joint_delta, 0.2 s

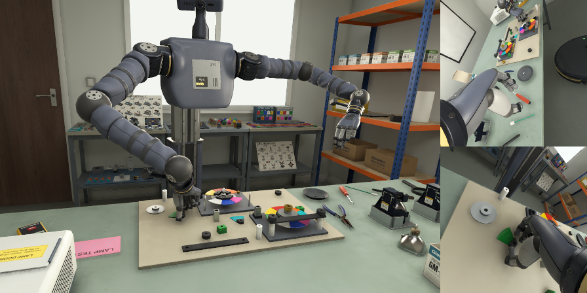R joints 55 42 -89 81 103 -76 -115, 396 -207 10, 0 0 -100, -83 56 0, 17, tips 17 24 106, 17 69 107, 6 43 74, -10 40 66, -21 39 59. L joints 57 89 -77 84 132 -65 -91, 402 499 187, 0 0 -100, -34 94 0, 34, tips 15 -22 125, 23 -71 125, 7 -72 125, -9 -40 66, -21 -39 59. Torso joints 778. Base. Camera 1148 -489 444, -85 47 -24, 47 88 3

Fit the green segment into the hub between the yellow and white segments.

R499499500498499501499501t500500500i500500500m500500500r500500500l500500501 L500500500500500500500501t500500500i501500501m500500500r500500500l499500500
